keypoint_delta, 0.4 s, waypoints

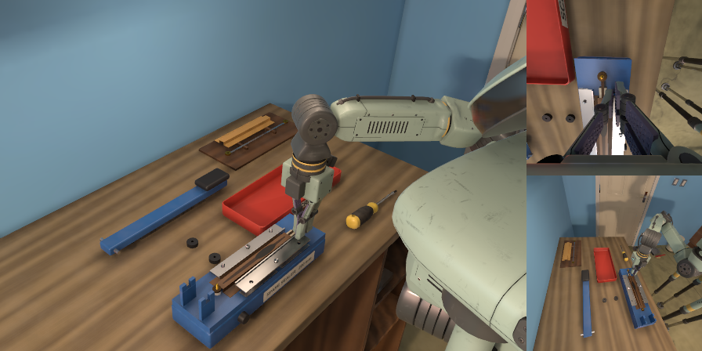R 104 696 823, -1 100 1, 77 2 -64, 2. Base. Camera 793, 2 57 82, 100 -4 0

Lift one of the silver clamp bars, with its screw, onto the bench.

R499479500503500498496500503 B500500500
